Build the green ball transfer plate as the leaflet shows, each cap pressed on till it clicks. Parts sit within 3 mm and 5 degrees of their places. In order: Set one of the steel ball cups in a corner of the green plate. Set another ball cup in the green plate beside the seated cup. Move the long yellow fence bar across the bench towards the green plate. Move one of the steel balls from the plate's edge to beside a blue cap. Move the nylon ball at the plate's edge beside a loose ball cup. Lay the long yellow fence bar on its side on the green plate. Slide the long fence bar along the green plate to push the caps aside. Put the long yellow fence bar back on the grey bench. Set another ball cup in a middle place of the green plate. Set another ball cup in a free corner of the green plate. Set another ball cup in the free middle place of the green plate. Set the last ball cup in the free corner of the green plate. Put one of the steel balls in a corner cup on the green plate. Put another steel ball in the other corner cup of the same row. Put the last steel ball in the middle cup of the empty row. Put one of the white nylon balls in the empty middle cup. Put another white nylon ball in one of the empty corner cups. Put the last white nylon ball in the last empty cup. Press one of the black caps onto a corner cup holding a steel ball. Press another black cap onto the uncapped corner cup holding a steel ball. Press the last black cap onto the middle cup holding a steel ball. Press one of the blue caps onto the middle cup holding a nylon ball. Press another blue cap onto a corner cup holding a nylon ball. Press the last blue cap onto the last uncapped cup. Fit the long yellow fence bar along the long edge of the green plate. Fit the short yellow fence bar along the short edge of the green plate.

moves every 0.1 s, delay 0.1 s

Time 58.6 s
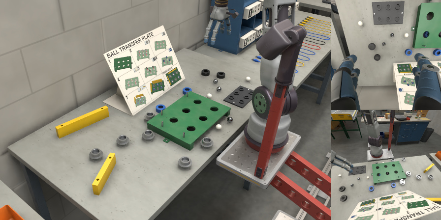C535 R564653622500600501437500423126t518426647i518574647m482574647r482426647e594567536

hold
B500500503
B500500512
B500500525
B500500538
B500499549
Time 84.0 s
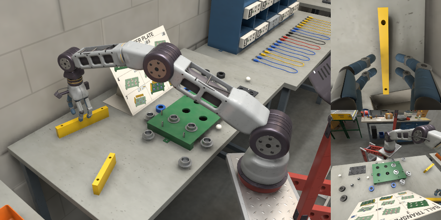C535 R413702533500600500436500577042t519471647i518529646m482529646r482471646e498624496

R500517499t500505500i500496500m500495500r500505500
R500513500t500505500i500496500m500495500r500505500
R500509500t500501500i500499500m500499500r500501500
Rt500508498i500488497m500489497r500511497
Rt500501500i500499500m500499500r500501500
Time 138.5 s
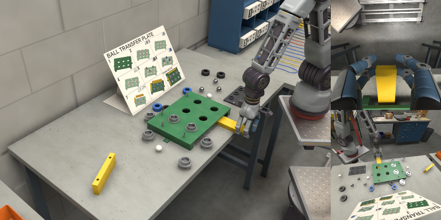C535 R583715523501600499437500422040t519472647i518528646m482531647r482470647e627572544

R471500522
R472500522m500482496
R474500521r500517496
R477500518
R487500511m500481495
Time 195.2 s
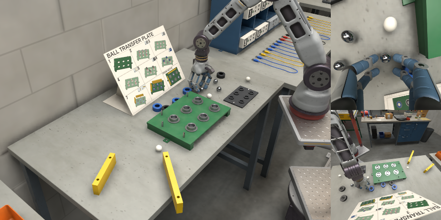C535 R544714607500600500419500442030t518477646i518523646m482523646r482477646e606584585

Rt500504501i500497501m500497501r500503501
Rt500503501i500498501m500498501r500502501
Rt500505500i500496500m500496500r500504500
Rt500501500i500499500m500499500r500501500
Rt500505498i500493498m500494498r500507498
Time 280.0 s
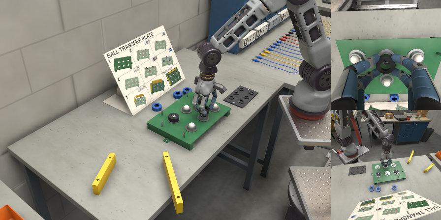C535 R542697536500600500437500422024t519480645i518520645m482519645r482480645e615577552

hold
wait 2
R500504499
R500508498
R500512498i501468485m501470486r501533484
R500513499
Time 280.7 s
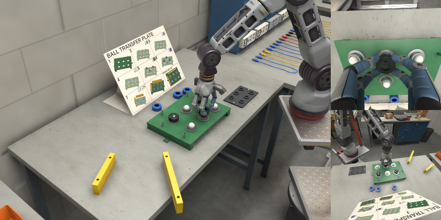C535 R542699536500600500437500422024t519480645i518520645m482519645r482480645e613578551

R500512500
R501510500
R500506500
Ri501468484m501470485r501532484
Ri501468484m501470485r501532484
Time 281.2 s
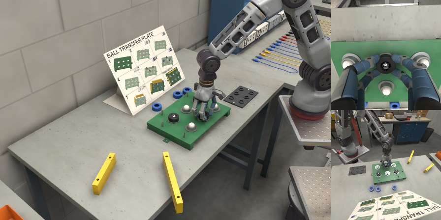C535 R542704536500600500437500422024t519480645i518520645m482519645r482480645e611579551

Ri501468484m501470485r501532484
R500500500t499525488i501463480m501465481r501538479
R500504500t499532483i501455471m501456472r501546470
R500509500t499533482i501454469m501455470r501547468
R500512500i501453469m501455470r501547468
R501515500i501453469m501455470r501547468
R501517500t499533482
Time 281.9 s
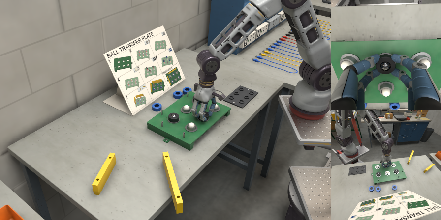C535 R542705536499600500437500422023t520480645i518520645m482518645r482480645e610580551

Ri500454470
R500512500
R501508500
R501505500
R501502500
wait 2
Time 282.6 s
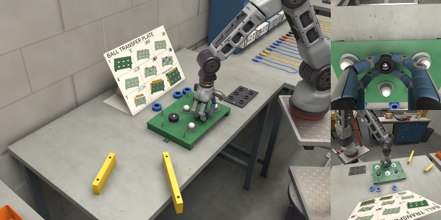C535 R542705536500600500437500422022t520481645i518520645m482518644r482481645e610580551

hold
hold
hold
hold
hold
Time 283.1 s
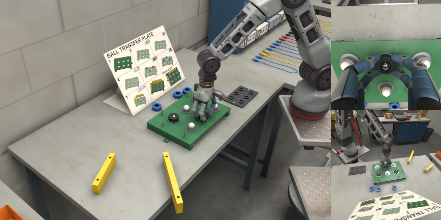C535 R542705536499600500437500422022t520481645i518520645m482518644r482481645e610579551

hold
hold
hold
hold
hold
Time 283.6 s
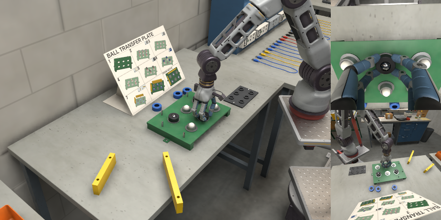C535 R542705536499600500437500422022t520481645i518520645m482518644r482481645e610579551

hold
hold
hold
hold
hold
Rt499520491i500469485m500470485r500532485
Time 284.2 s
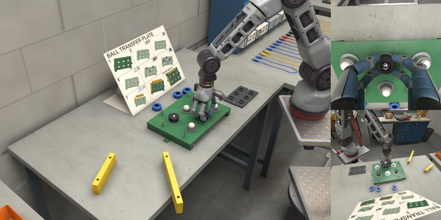C535 R542705536499600500437500422022t520481645i518520645m482518644r482481645e610579551

R500502500t500504499i500494499m500494499r500506499
R500501500t500499500i500500501m500500501r500500501
Ri500501500m500501500r500499500
Rt500500499
Ri500500499m500500499r500500499
Rt500497500i500503500m500503500r500497500
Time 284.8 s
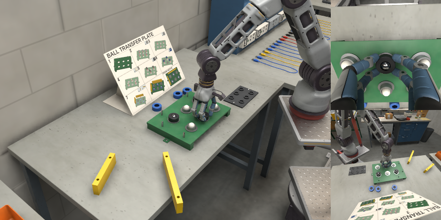C535 R542705536500600500437500422028t521478645i518522645m482521645r482478646e610580551

Rt499491501i500509501m500511501r500491500
Rt498486501i500514501m500515501r500486500
Rt498490501i500511501m500513501r500489500
Rt499496501i500505501m500506501r500495501
Rm500501501
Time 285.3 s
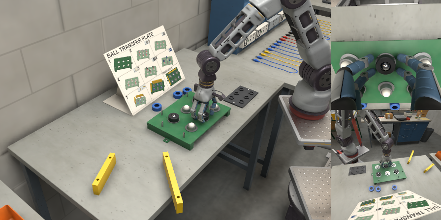C535 R542705536500600500437500422053t519466646i518535647m482535647r482465647e610580551

Ri500499500
Rm500499500
R500496500
R500486500
R498479504500501500500
R493479516500502500500
R487486529500504500500
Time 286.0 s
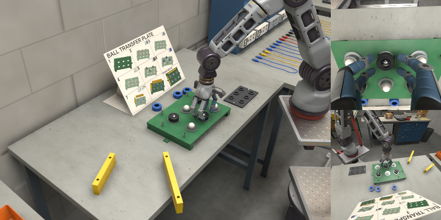C535 R541699537500600500436500423051t519466647i518534646m482534647r482466647e613578553

R482492540500505500500
R479498546500505500500
R478501549500505500500
R478502549500505500500
R478502550500504500500
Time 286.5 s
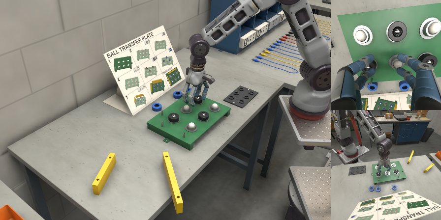C535 R532696559500600500430500429051t519466647i518534646m482534647r482466647e608580562

R478503549501504500500
R478506549501505500500
R478511547501506500500
R480517545500506501500
R484521537500507501500
